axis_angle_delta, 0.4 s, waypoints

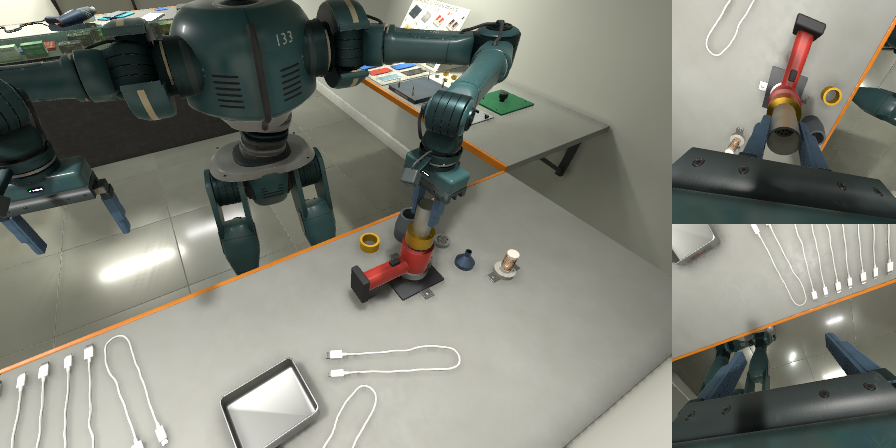R 332 -347 268, 0 0 -100, 0 -100 0, 110. L 432 234 199, -1 1 -100, -98 -21 1, 36. Base. Camera 824 -105 642, -67 26 -69, 37 93 -1

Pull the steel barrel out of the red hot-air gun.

right position: 0.0 0.0 0.0
left position: 0.0 0.0 1.0; rotation: 0.15 0.19 -0.97 0.2; gripper: 2.5
base: 0.0 0.0 0.0
